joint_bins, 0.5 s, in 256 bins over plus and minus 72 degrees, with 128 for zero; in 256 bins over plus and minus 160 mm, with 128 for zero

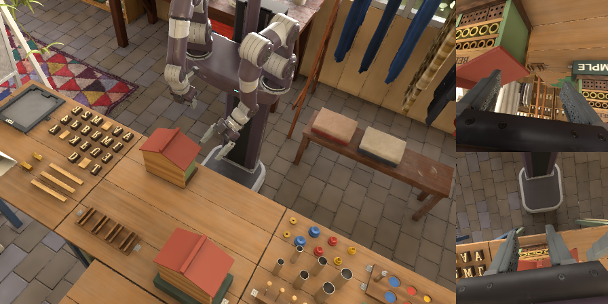R joints -18 11 30 110 8 49 10, 295 -87 299, -33 0 -94, -3 100 1, 44. L joints -10 10 66 113 -13 -57 -3, 390 84 214, 68 -32 -66, 43 90 0, 94. Torso joints 850. Base. Camera 1155 510 1352, -55 -25 -80, -49 87 6

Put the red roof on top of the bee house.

128 129 128 127 128 129 128 118 128 129 128 127 128 129 128 255 128 50 128 128
